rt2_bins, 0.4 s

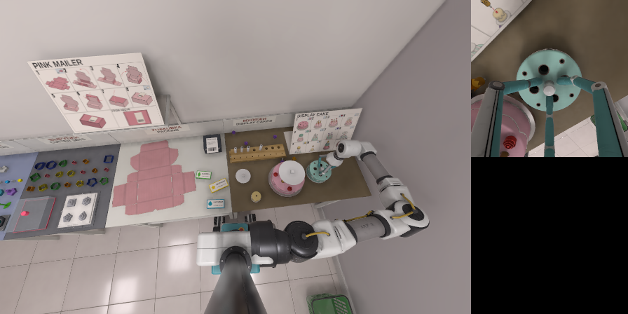R 424 -569 71, 0 0 -100, -90 -45 0, 33, tips 0 -23 200, 20 11 200, -20 12 199. Base. Camera 46 -14 1113, 42 0 -91, -3 -100 -1

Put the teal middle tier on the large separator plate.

0 128 128 128 128 128 128 229 128 132 128 125 127 128 131 127 128 128 128 128
